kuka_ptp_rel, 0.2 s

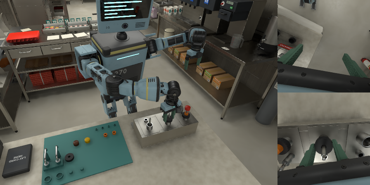R joints 102 -1 -89 55 90 -91 -121, 547 22 147, 0 0 -100, -5 -100 0, 45. L joints 133 75 -96 117 -71 108 -135, 342 383 296, 0 0 -100, 0 100 0, 110. Torso joints 502. Base. Camera 1089 -547 906, -67 44 -60, 54 84 2

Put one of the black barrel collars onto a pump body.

R: PTP_REL {A1 -0.32, A2 -0.06, A3 -0.10, A4 -0.19, A5 -0.20, A6 0.25, A7 -0.14}
R: GRIP(35.4)
L: PTP_REL {A1 -0.02, A2 -0.06, A3 -0.02, A4 -0.08, A5 -0.02, A6 -0.02, A7 -0.03}
